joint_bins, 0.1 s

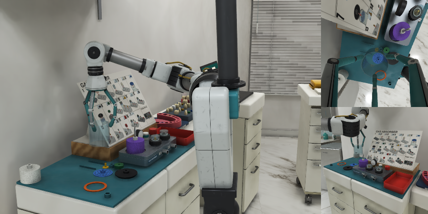R joints 75 68 -53 89 -98 111 48, 511 -426 192, -1 0 -100, -86 52 1, 77, tips 0 -44 199, 40 24 199, -38 23 199. Torso joints 324. Base. Camera -52 1100 665, 19 -95 -24, -98 -20 -1

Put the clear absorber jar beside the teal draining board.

125 121 125 123 124 123 130 91 128 128 128 128 128 128 128 128 128 128 128 128 128
